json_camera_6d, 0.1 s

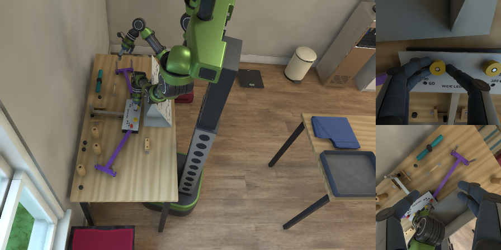R -396 -441 1824, -36 40 84, 52 -67 54, 71, tips 0 -45 146, 12 44 147, -12 43 147. L -345 -120 1980, -14 55 82, -9 82 -57, 25, tips 0 21 145, 12 -21 147, -12 -20 146. Base. Camera 2446, 15 -57 -81
{"right": {"position": [-0.396, -0.441, 1.824], "rotation": [-0.777, -0.628, -0.033, 0.516, -0.666, 0.539], "gripper": 0.071, "thumb": [0.000, -0.045, 0.146], "index": [0.012, 0.044, 0.147], "middle": [-0.012, 0.043, 0.147]}, "left": {"position": [-0.345, -0.120, 1.980], "rotation": [0.986, 0.154, 0.066, -0.090, 0.818, -0.568], "gripper": 0.025, "thumb": [0.000, 0.021, 0.145], "index": [0.012, -0.021, 0.147], "middle": [-0.012, -0.020, 0.146]}, "base": [0.000, 0.000, 0.000]}

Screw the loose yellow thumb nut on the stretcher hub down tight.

{"right": {"position": [-0.396, -0.441, 1.825], "rotation": [-0.777, -0.628, -0.033, 0.516, -0.666, 0.538], "gripper": 0.072, "thumb": [0.000, -0.044, 0.146], "index": [0.012, 0.044, 0.147], "middle": [-0.012, 0.044, 0.147]}, "left": {"position": [-0.345, -0.122, 1.979], "rotation": [0.985, -0.001, 0.175, 0.097, 0.832, -0.546], "gripper": 0.032, "thumb": [0.000, 0.025, 0.145], "index": [0.012, -0.025, 0.147], "middle": [-0.012, -0.025, 0.146]}, "base": [0.000, 0.000, 0.000]}
